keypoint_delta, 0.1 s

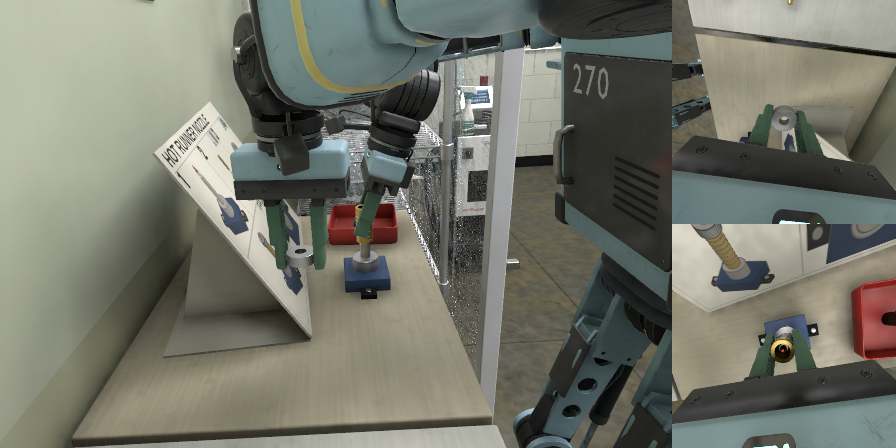R 23 278 671, -34 94 -1, -1 0 100, 24. L -52 223 458, 0 100 0, -99 0 11, 30. Base. Camera 375, -2 38 92, 100 6 0

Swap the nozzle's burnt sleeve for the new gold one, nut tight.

R500519500500500524500500476 L500500500530499497470499504
